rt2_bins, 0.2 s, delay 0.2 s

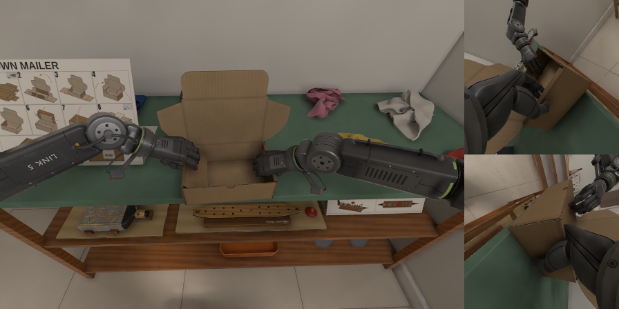R 519 -108 19, 50 3 -87, -1 100 2, 7, tips 11 27 105, 18 47 104, 3 46 105, -10 52 102, -23 51 91. L 501 111 74, 29 -16 -94, 3 99 -16, 19, tips 14 -31 101, 17 -65 106, 3 -60 104, -10 -67 102, -23 -68 91. Base. Head -2 45. Camera 134 -2 488, 70 -2 -71, -3 -100 0

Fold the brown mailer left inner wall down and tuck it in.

0 128 127 127 128 128 130 255 128 129 128 128 128 128 129 127 128 128 128 128 128 128 128 127 127 128 122 132 127 223 127 138 131 128 122 129 128 126 129 128 130 128 128 130 128 128 128 128 128 128
